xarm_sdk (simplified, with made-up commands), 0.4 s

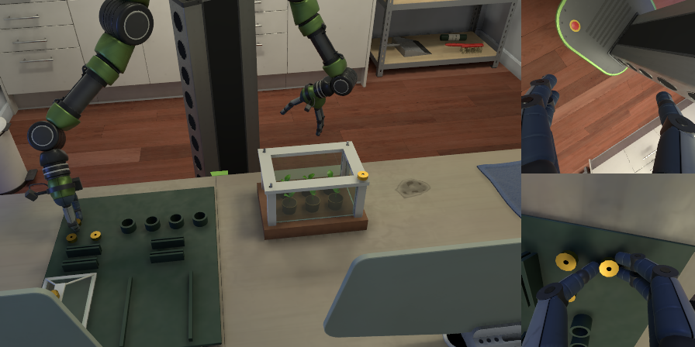R 231 -617 774, 0 0 -100, -98 17 0, 20, tips 0 -20 145, 12 18 146, -12 17 146. L 78 217 704, -28 -19 -94, -77 -53 34, 126, tips 0 75 145, 12 -74 147, -12 -74 147. Base. Camera 1252 -646 1640, -67 39 -63, 52 85 -3
right.set_servo_cartesian([230.8, -617.4, 774.5, 180.0, 0.3, -100.0])
right.set_gripper_position(135)
right.move_thumb(0.0, -19.6, 145.0)
right.move_index(11.5, 17.7, 146.2)
right.move_middle(-11.5, 17.3, 146.4)
left.set_servo_cartesian([78.1, 216.9, 704.1, 160.1, -0.1, -55.4])
left.set_gripper_position(850)
left.move_thumb(0.0, 75.2, 145.4)
left.move_index(11.5, -74.1, 146.5)
left.move_middle(-11.5, -74.1, 146.5)
base.move(0.0, 0.0, 0.0)

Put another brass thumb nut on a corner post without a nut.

right.set_servo_cartesian([230.8, -617.8, 773.6, 179.9, 0.3, -100.0])
right.set_gripper_position(5)
right.move_thumb(0.0, -10.1, 142.7)
right.move_index(11.5, 10.7, 144.8)
right.move_middle(-11.5, 9.3, 144.4)
left.set_servo_cartesian([78.0, 216.7, 704.2, 160.1, -0.1, -55.4])
